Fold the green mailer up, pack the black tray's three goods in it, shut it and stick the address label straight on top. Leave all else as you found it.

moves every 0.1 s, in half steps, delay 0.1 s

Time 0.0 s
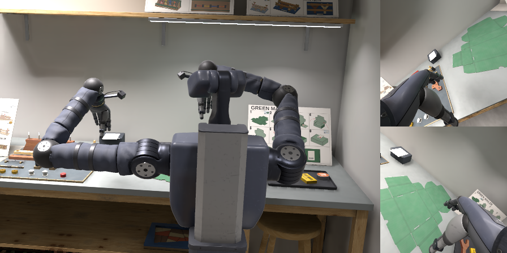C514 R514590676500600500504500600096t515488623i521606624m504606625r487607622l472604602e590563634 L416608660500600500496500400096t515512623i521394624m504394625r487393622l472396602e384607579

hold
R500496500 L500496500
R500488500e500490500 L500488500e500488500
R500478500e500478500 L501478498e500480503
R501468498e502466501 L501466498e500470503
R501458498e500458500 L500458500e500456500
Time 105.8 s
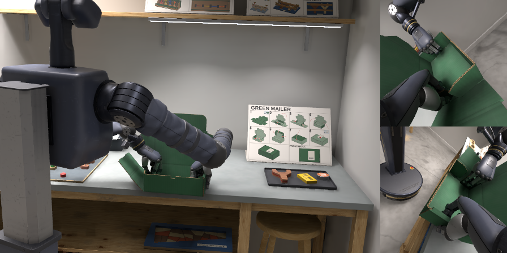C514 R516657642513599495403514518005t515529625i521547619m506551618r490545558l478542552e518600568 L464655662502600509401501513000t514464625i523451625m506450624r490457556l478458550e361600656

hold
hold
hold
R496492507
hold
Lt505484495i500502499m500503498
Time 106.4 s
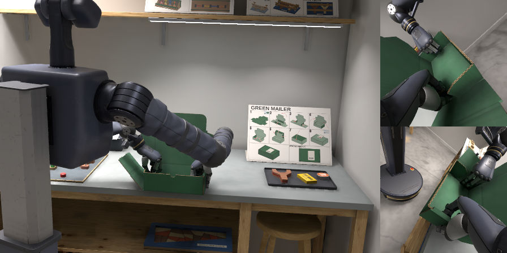C514 R516657642513599495403514518006t515529625i521547619m506552619r489546558l478543553e518600568 L464655662502600509401501513000t514464625i523451625m506450624r490457556l478458550e361600656

Rt504546477
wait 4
R496492507504506511500
R498492506506506515500
R498490506506506521500
R501490506506508524500i500498499
R502488507506508524500r500499499
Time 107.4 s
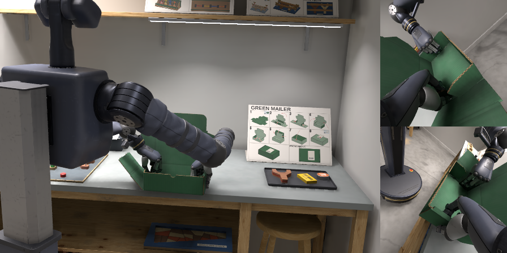C514 R515657642509600495402509517006t515528625i521547619m506552619r489546559l478543553e518600569 L464655662502600509401501513000t515464625i524451625m506450624r490457556l478458550e361600656

R502488507506508524500t503548476l501499499
R502488507507508526500i499500500
R502490507507508526500r500498499l500499499 Lt506484495m500504498
R502490507507510526500l500499499
R503490505508510528500t506551475i500498499r500498499
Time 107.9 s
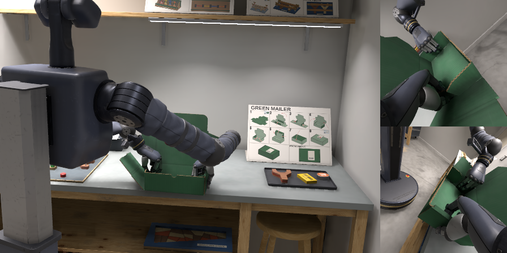C514 R516656642498600497401498516010t515525626i521547619m506552619r489546560l478544554e517599571 L464655662502600509401501513000t515463625i524451625m506450624r490457556l478458550e361600656

R503492505507510529500r500499499l500499499
R503492505505510528500l500499499
R503494505505510528500r500498499l500499499
R503494505i500499500r500498499l500498499
Rr500498499l500498499
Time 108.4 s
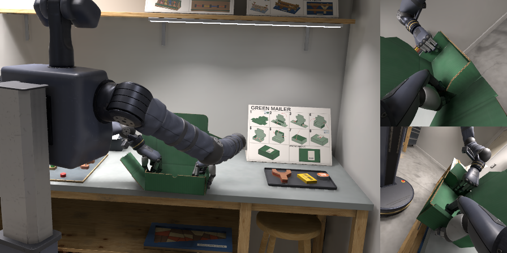C514 R516655642486599500402486516013t515521626i521547619m506552619r489548562l478546556e516599573 L464655662502600509401501513000t515463625i524451625m507450624r490456556l478458550e361600656

Ri500498499
Ri500497498 L498512496499500502500t507484494m499505497
R502498504501510514500
R502498504501510506500
R501500506497510497500
R498500506495510493500
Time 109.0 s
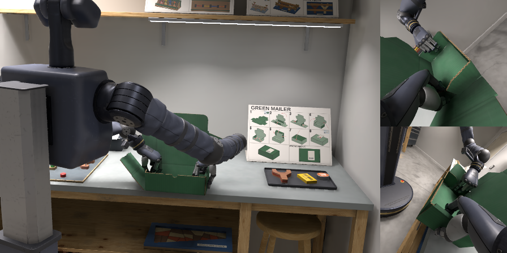C514 R516655642488599501402488516013t516522626i522547619m506552619r489549562l478546557e516599572 L464655661502600509401501513000t516463625i524451625m506450624r490456556l478458550e361600656

R496502505496510492500
R496504505498510496500
R496506505499508502500t505549476i499496498
R495508506499506504500
R496510505
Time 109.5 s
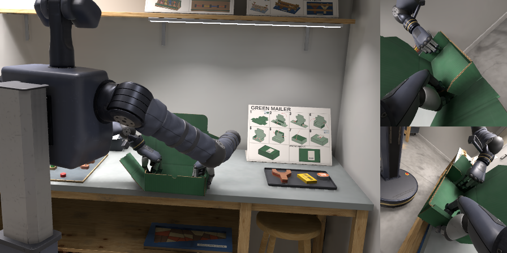C514 R517657642501600498402501518007t516527625i521548619m506552619r489547561l478546555e517600569 L464656661502600509401500513000t516463625i524451625m506450624r490457556l478458550e361600656

Rt504546477 L498508499
hold
hold
R499502504498508509500
R496506505499508504500t503539483i500499500m500503501
R496510505499506502500t502534487i500502501m500505502
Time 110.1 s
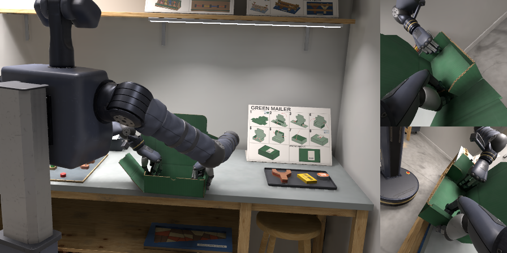C514 R516658642503600498402503518006t516528625i521547619m506552619r489547561l478546555e517600570 L464656662502600510401500513000t516463625i524450625m506450624r490456555l478458550e361600656

R496514505497506500500t501530489i501503501m500506502
R496514505497506497500t501526491i501503501m500505502
R496518505497506497500t501523493m500504502
R495520503497504497500t502524492i501505502r500499499l500498499
Rt501523493m500502501
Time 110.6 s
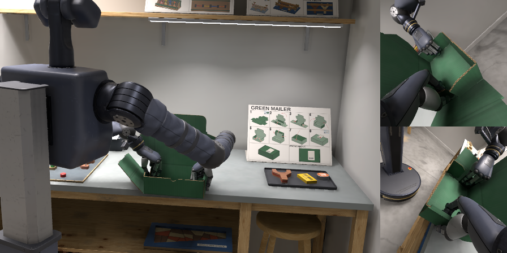C514 R516660643511599497402511519010t516530625i522551621m506559622r489547561l478545555e517601569 L464656661501600510401500513000t516463625i524450625m506450624r490456555l478458550e361600655

R496516502496504505500t501522493i500504502m500502501r500499499
Ri500502501r500498499l500499499
Rt501522494
Rt501521493i500501500m500501500
R502502501500500500500r500499499l500499499 L502502501500500500500
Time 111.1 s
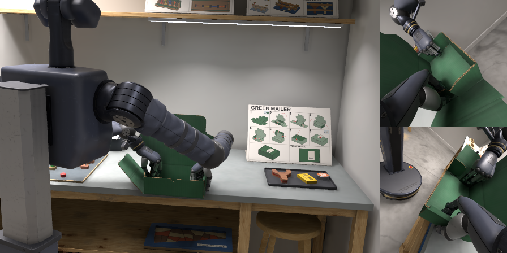C514 R516660643513599496403514519015t515529625i523556623m506561623r489546559l478544553e516601569 L464656661501600509401500513000t517463625i524450626m506450624r490456555l478458550e361600655

Rt501522493
R500502503
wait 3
Rt501520494
hold
Lt505482494
R499500504502506510500 L499502502497500500500t505481493
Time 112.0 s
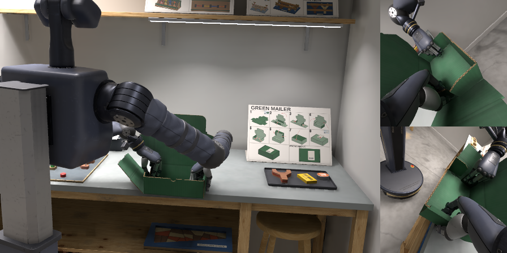C514 R516660643515599496403516518014t516530625i523557623m506562623r489546559l478543553e517601569 L464656661501600510401500513000t517463625i524450626m506450624r490456555l478458550e361600655

R499500504505508512500 Lt505480493m499505498
R499500504 L499502502497500500500t505481493
hold
hold
hold
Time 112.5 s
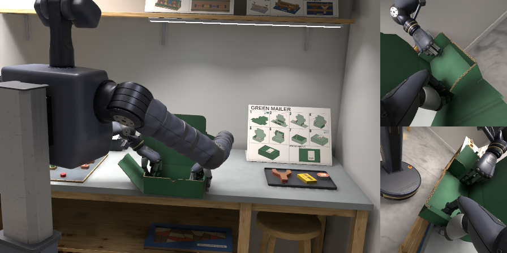C514 R516660643513599497403513519016t516529625i523557623m506562623r489546559l478543553e517601568 L464656661501600509401500514000t516463625i524450626m505450624r490456555l478458550e361600656

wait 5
R500504503t501521494
R499508502501504506500t501520494i500501500m500501500
R499512502
R499516502500504503500i500501501
Rt501519495
Rr500499499l501499499
hold
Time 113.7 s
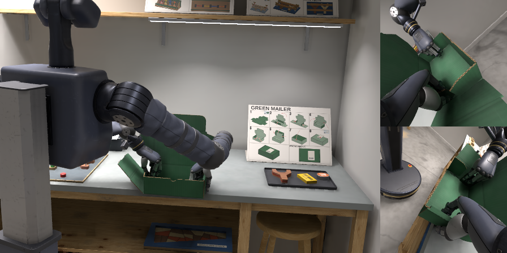C514 R516661643514599498403514520017t516528625i522557623m506563623r489546559l478543553e516601568 L463656661501600509401500514000t516463625i524450626m505450624r490456556l478458550e361600656

hold
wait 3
R500504500501504506500t502530490i500497499m500496499r500498499l500498499
R499492502t504543481i499490496m500490496
R499482502501504508500t505547476i498487494m500488494l500499499
R497472503502504510500i499491496m500491496
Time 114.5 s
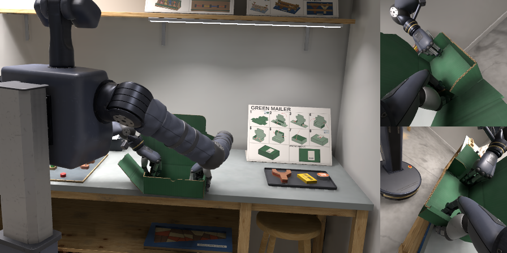C514 R516660643513599497403514519012t516529625i522553622m506559622r489545559l478542553e516602568 L464656662501600509401500514000t516463625i524450626m505450624r490456555l478458550e361600656

R497466503i499497498m500497499r500499499
R496466505505506509500
R498474506l500500499
R499482507505508512500r500499499
hold
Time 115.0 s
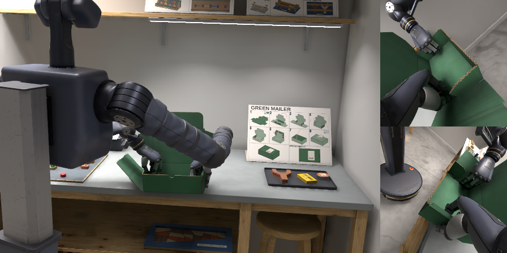C514 R515656642513599496403514518005t517529625i521548619m506551618r489546560l478543554e518600568 L464656662501600508401500513000t516463625i524450626m505450624r490457556l478458550e361600656

Ri500497499l500499499
Rr500499499
R498490509
Rt503545476
Rl500499499
hold
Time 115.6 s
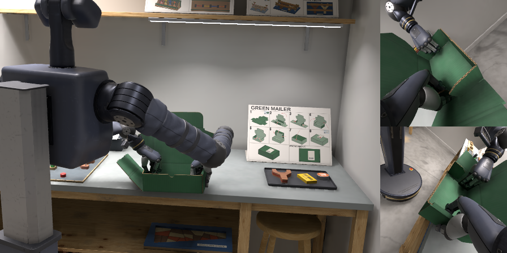C514 R516656643512599496402513518005t517530625i521549620m506551618r489547561l478545555e518600568 L464656662501600508401500513000t516463625i524450626m505450624r490457556l478458550e361600656

Rt502545476
R498490506
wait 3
R499490507506508515500
R501488506509508520500
R502488507509508523500
R502486507508508525500i500498499r500498499l501498499
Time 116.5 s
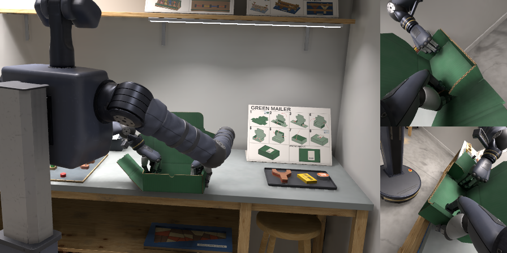C514 R515656643509600497402509518006t517529625i521548620m506551618r489548561l477545555e517600568 L464656662501600508401500513000t516463625i524450626m505450624r490457556l478458550e361600656

R502484507509508526500
R502484507509508526500
R502486507508510528500l501498499
R501484508510510529500t501549475i500498499
R502484507513510529500r501497499 Lt506481493m500507496
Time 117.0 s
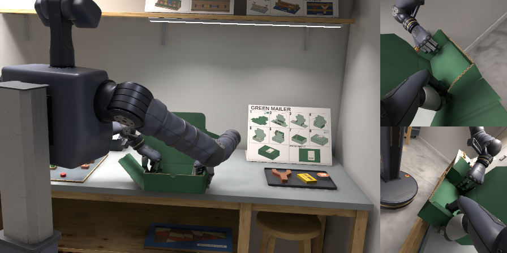C514 R516656642497600497402498517010t517525626i522549620m506551618r489549562l477546556e517600570 L464655662502600508401500513000t516463625i524450626m505449624r490456556l478458550e361599656

R502484507511510530500
R503486505510510529500i499498499
R504486508510510529500t500553475
hold
R502486507
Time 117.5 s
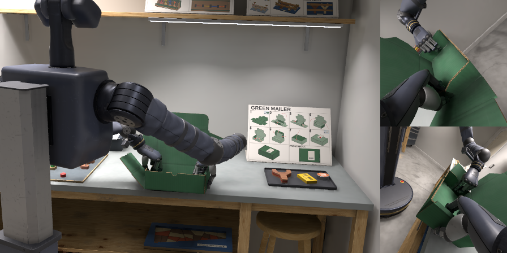C514 R516655642485599500403485517015t518521626i522550621m506551618r489549563l477547557e515599573 L464655662502600508401500514000t516462624i524450626m505449624r490456556l478458550e361599656

hold
hold
R502488507505512507500t499555474
R499490507503512497500
R498490506502510491500
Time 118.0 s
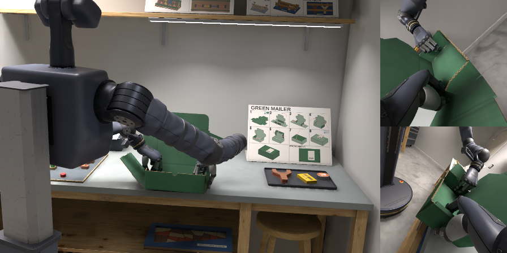C514 R516655643487599500402487517014t518521626i521550621m506551618r489549562l478547557e516599572 L464655662502600508401500514000t516462624i524450626m505449624r490456556l478458550e361599656

R498494506502510491500
R496498507501508496500
R496500507502508501500t500551474
R496502507502508504500t500549475r500498499
R498504506
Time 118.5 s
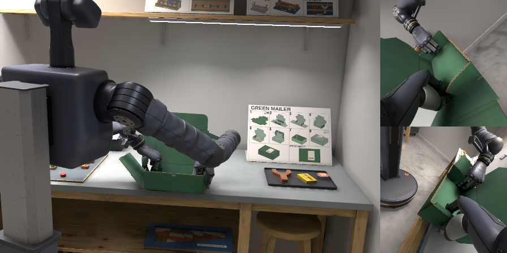C514 R516656642501600499402501518007t517528625i521548620m506551618r489548561l477546556e517600569 L464655662502600509401501513000t516462624i524450626m505449624r490456556l478458550e361599656

hold
Rt500547476
hold
hold
R498502509501508506500t498541481i501503501m500503501
R496508507500508500500t496536485i501505502m500506503
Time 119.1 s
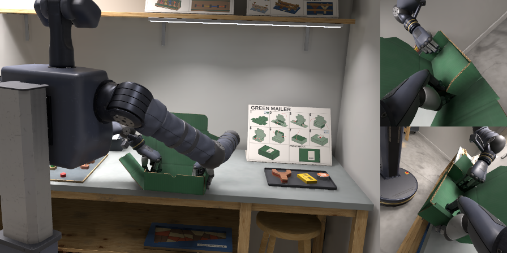C514 R516657642502600499402502518007t517528625i521548620m506551618r489547561l478546555e517601569 L464655662502600509401500513000t516462624i524449626m505449624r490456556l478458550e361599656

R495510506498506499500t502533488i501504502m500507503
R496510505498506499500t503529490i500503502m500506503
R497510503498506499500t503527491i500503501r500498499l500498500
R497512503497506500500t502524492m500503501 Lt507481493i498505498
R497508503t502523493i501502501l500498499
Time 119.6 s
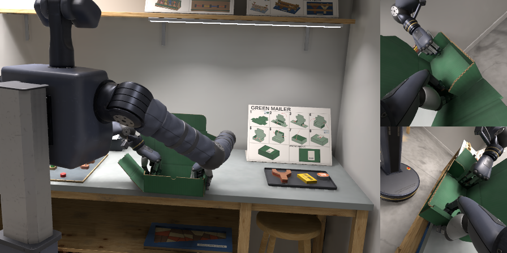C514 R516659643510600499402510519012t515529625i522553622m506559622r489547560l478545555e516602568 L464656662501600509401500513000t516462624i524449626m505450624r490456555l478458550e361600656

R497504503499504504500i501502501r500499499
Rt503522493m500501500
Ri500501500r500499499l500499499
R500500500500500500500 L500500500500500500500
hold
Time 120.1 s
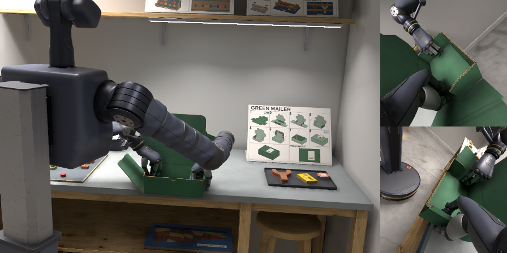C514 R516660643512599498403512519015t514529625i523556623m506561622r489546560l478544554e516602568 L464656661501600509401500513000t517462625i524449626m505450624r490456555l478458550e361600656

hold
Rl500499499
hold
Rt502521494
L500502500t505481493
Rm500501501
R500500503501504506500
R500502503499506507500 L500504497497500500500
R500502503499506507500
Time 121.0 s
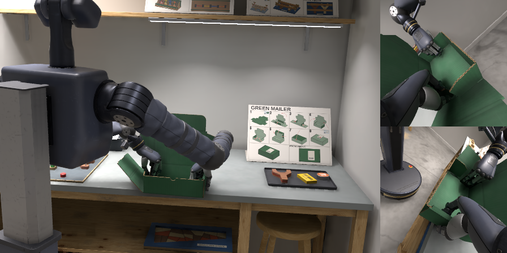C514 R516660643513599498403513518015t514530625i523556623m506562623r489546559l478543554e516602568 L463656662501600510401500514000t517462625i524449626m505450624r490456555l478458550e361600656

hold
hold
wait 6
R500506503t503521494
R500510503499504504500t502520494i500501500
R499512502m500501500r500499499
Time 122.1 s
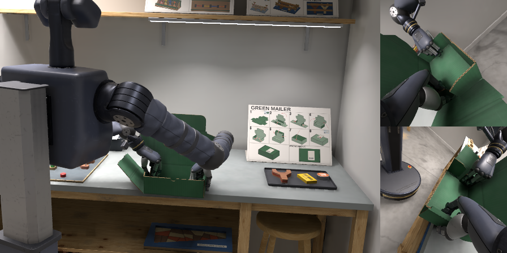C514 R516660643513599498403513520016t514529625i523556623m506562623r489546559l478544553e516602568 L463656661501600509401500514000t516462625i524449626m505450624r490456555l478458550e361600656

R500514500497504503500t502519494l500499499
R500514500r500499499
R500514500499502504500
Rl500499499
Rt502519495r500499499
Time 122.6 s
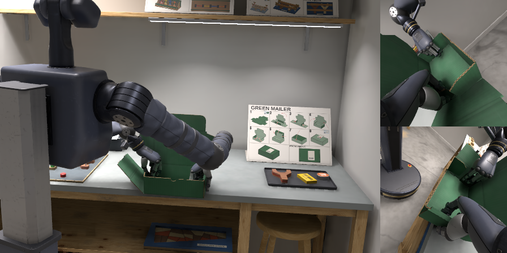C514 R516661643514599498403514520017t514528625i523557623m506563623r489546559l478543552e516602568 L463656661501600509401500514000t516462625i524449626m505450624r490456555l478458550e361600656

hold
Ri500501501
Lt504481493i499504499
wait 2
R502508501t502518496i500502501r500498500l501499500
R502504501499500504500t502510497i501505501m500502501r500497502l500499501
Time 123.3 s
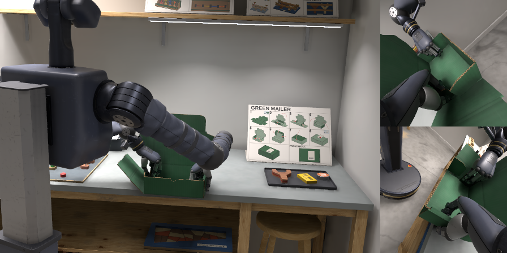C514 R516661643514599498403514520017t514528625i523557623m506563623r489546558l478543552e516602569 L463656661501600509401500514000t516462625i524448626m505450624r490456555l478458550e361600656

R502498501t501502499i501509502m500503502r501496505l500498503
R500490503499500504500t501499499i501509502m500503502r500497504l501497506
R500480503501500506500i501508501r500498504l501497505
R503472503501500506500i500504500r500499503l500498504
R504468501t501503499i500501500r500498503
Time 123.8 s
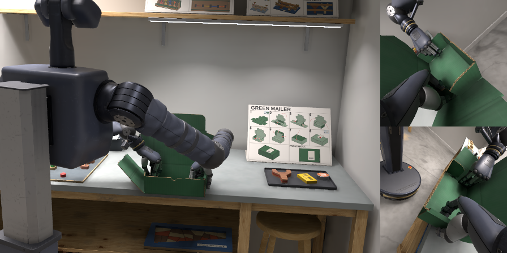C514 R516658644512599498402512518028t514524625i524567625m506566625r490542564l479539558e516601569 L464656661501600509401500514000t517462624i524448626m505450624r490456555l478458550e361600656

R503468503499502504500t501506499r500498503
R506478502501502506500i500498500m500499500r500498501
R509490502501500508500t501506499i500497500
R512496502501502508500t501514498m500497499r500498499l500500499
R512496502501502508500t502523495i499494498m500493497r500499497l501500498
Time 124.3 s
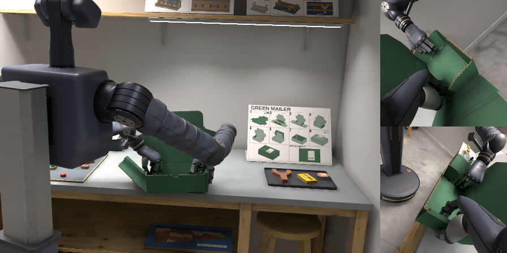C514 R517652645508600498402508517032t515519625i524565625m506565625r489542567l479539560e517599570 L464656661501600508401500514000t516461624i524448626m505448624r490456556l478458550e361600656

R510496501t503532491i499490497m500489496r500500497l501500497
Rm500492497r500500497l501500497 Li498507497m501509495
Rt502528492i499497499m500497499r500500497l501500497
Rt501519495i500504501m500503501r500500497l501500497
Rt500513497i501507502m500505502r500500497l500500498
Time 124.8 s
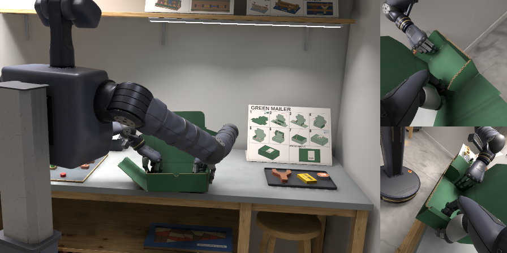C514 R518652645507600497402508516019t516523625i522557623m506556622r489544565l479541558e517598571 L464656661501600508401500514000t517461624i524447626m507448624r490456556l478458550e361600656

R502498501t499509498i501504501r500500498l500500498
R499506502503506503500t500503500i500498500m500499500r500499500l500499500
R494514501501504498500t500499500i499496499m500497499r500499501l500499501
R493518499499504494500t500499500i499498499m500499499
R490520499499502494500t501502500i500499499m500498499 Lt504483493i499506498m498510495
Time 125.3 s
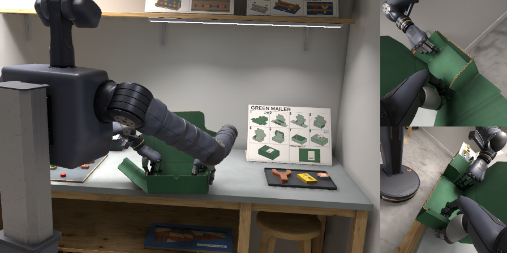C514 R517654645509600498402509518024t515519625i523559624m506559623r489544565l479541558e517599571 L464656661501600509401500514000t517461624i524448626m508448624r490456555l478458550e361600656

R490518499499502494500t501501499i500501499m500500499
R490514499498500496500t501498499i500504500m500504499
R494506501500500497500t500496499i500511502m500514501r500499500
R496498502t500498499i501512502m500518502r501498501l500499501
R500490503t499500500i501510502m500515503r501497501
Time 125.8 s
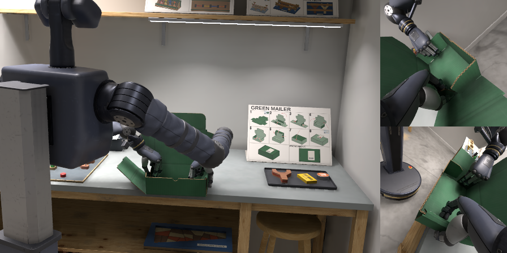C514 R516657644513599497403514518036t516515624i522566624m506567623r489543566l479541558e516601570 L464656661501600509401500514000t518461624i525448626m508449624r490456555l478458550e361600656

R500482503500500503500t499502500i501507501m500504502r500498500
R502478504i501505501r500498500
R502478504t500505500i501500500m500501500
R500486503t501510499i500495499m500498499r500499499l501500499
R499496502499500502500t501515498i499492499m500495499r500500497l500500497
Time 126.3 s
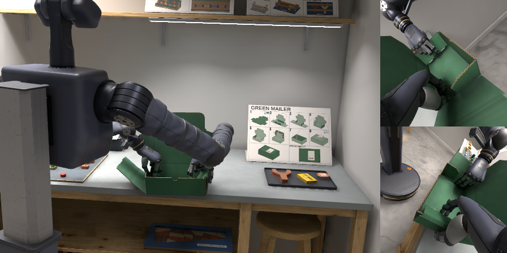C514 R516652645512599497403513519044t515517624i524575625m506577625r490540566l478540559e517600570 L464656661501600509401500514000t518461624i525448626m508449624r490456555l478458550e361600656

Rt501520496i498489498m500492498l501500497
R499500502t501516497i499493499m500495499r500500497
Rt500512498m500498500r500500497l501501498
Rt500508499i500500501m500502501r500500497l500500498
R497498500t499506499i500501501m500503501l500500498
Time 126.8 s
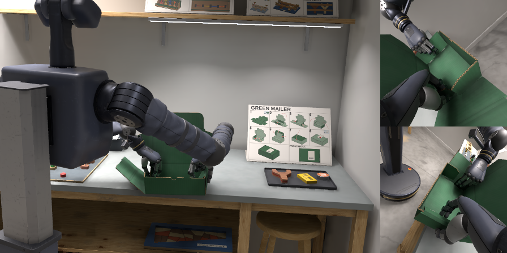C514 R516652645512599497402512518031t516522624i523567624m506570624r490541563l479540556e517599570 L464656661501600509401500514000t518461624i525447626m508449624r490456555l478458550e361600656

R496496499t499504499i501502500r500500497l500500498
R497496500t499503500m500503501
Rt499502499i501502500l500501500
Rr500500501l500500502
Rt499502500m500501500
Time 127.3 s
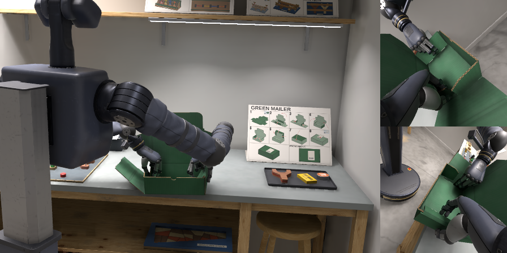C514 R515652645512599497402512518036t515521624i524570625m506574625r490541560l478541554e517599570 L464656661501600508401500514000t518461624i525447626m508449624r490456556l478458550e361600656

Rt500501500m500501500r500499502l501499502
Rl500500501
R499506502500498497500t500501500r500500499l500500499
R499510502499496494500t500500499i500501500
R499508502t500498500i500502500m500502500
